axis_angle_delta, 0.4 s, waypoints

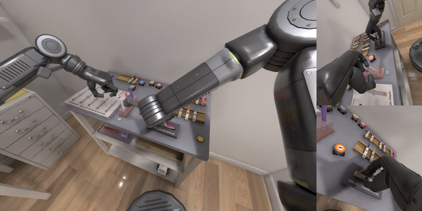R 432 -73 46, 3 -1 -100, 85 -52 3, 17, tips 15 31 125, 23 63 125, 6 63 126, -10 40 65, -22 39 59. L 524 155 139, 0 -6 -100, 6 100 -6, 13, tips 17 -27 106, 18 -67 107, 7 -43 74, -9 -40 66, -21 -39 59. Base. Head -8 38. Camera 142 -11 448, 70 -11 -71, -14 -99 2

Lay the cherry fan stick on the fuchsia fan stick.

right position: 3.4 -1.3 4.8; rotation: -0.01 -0.01 1.00 12.9; gripper: 1.7; thumb: 0.0 0.0 0.0; index: 0.0 0.0 0.0; middle: 0.0 0.0 0.0; ring: 0.0 0.0 0.0; little: 0.0 0.0 0.0
left position: -0.1 0.0 0.0; gripper: 1.3; thumb: 0.0 0.0 0.0; index: -0.1 0.0 0.0; middle: 0.0 0.0 0.0; ring: 0.0 0.0 0.0; little: 0.0 0.0 0.0
base: 0.0 0.0 0.0
head: 0.1 0.0
